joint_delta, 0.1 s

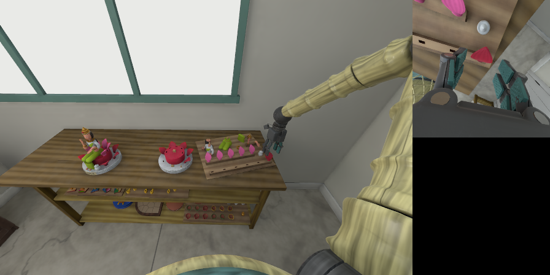R joints 148 44 -11 104 -46 -43 6, 621 -599 105, -3 0 -100, -7 -100 0, 62. Torso joints 640. Base. Head -19 38. Camera 132 -29 702, 75 -25 -61, -32 -95 0

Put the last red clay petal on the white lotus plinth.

R482501503497500514505500
